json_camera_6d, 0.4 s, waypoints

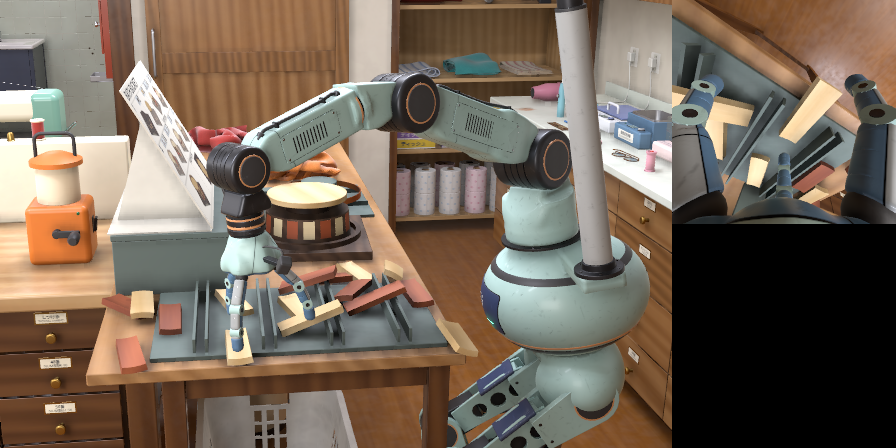R -121 153 1427, 10 95 31, -98 15 -13, 142, tips 0 -79 146, 69 40 147, -69 40 146. Base. Camera 633, 0 -95 -30
{"arm": {"position": [-0.121, 0.153, 1.427], "rotation": [0.167, 0.292, -0.942, -0.981, 0.147, -0.128], "gripper": 0.142, "thumb": [0.000, -0.079, 0.146], "index": [0.069, 0.040, 0.147], "middle": [-0.069, 0.040, 0.146]}, "base": [0.000, 0.000, 0.000]}

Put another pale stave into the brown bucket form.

{"arm": {"position": [-0.125, 0.186, 1.438], "rotation": [0.167, 0.292, -0.942, -0.981, 0.148, -0.128], "gripper": 0.142, "thumb": [0.000, -0.079, 0.147], "index": [0.069, 0.040, 0.147], "middle": [-0.069, 0.040, 0.146]}, "base": [0.000, 0.000, 0.000]}
